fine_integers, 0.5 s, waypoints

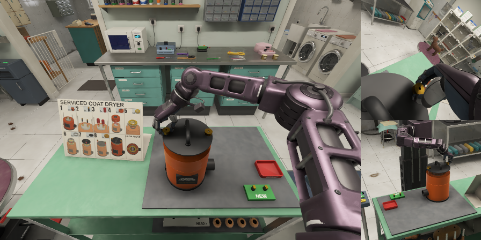R 494 12 287, 0 0 -100, -15 99 0, 19, tips 12 23 104, 20 55 105, 6 55 105, -9 36 47, -18 35 43. Base. Camera 136 -9 652, 75 -6 -66, -8 -100 0
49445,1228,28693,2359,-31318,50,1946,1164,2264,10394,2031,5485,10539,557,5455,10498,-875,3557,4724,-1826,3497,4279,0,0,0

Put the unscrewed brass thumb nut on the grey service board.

49334,1230,28908,7997,-30357,-14,449,1319,3918,9896,1870,4426,10248,537,4621,10179,-906,3586,4700,-1794,3511,4255,1,-8,-6
